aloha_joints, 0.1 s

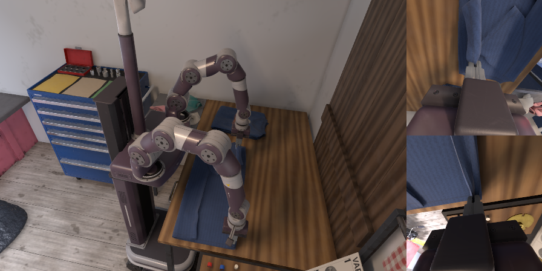R joints 11 43 32 88 1 18 -105, 439 -262 852, -1 1 -100, 100 5 -1, 4. L joints 10 26 28 110 0 16 -97, 382 245 934, -1 0 -100, -100 -5 1, 4. Torso joints 777. Base. Camera 424 -836 1865, -17 75 -64, 97 24 3
[0.173, 0.450, 0.494, 1.916, -0.002, 0.288, -1.690, 0.04, 0.193, 0.756, 0.551, 1.530, 0.015, 0.311, -1.832, 0.04, 0.777, 0.000, 0.000, 0.000]

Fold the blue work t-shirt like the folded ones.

[0.187, 0.436, 0.556, 1.982, -0.008, 0.178, -1.698, 0.03, 0.199, 0.748, 0.568, 1.549, 0.014, 0.283, -1.837, 0.01, 0.777, 0.000, 0.000, 0.000]
